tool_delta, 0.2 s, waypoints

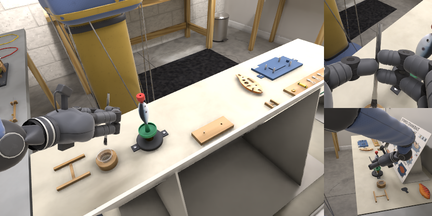R -182 348 383, 31 54 78, 93 0 -37, 0, tips 0 -12 158, 15 9 160, -15 8 160. Base. Camera 484, -6 66 75, 100 10 0

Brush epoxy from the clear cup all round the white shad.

R500500500500500500501t500507496i500493496m500492495 B500500500
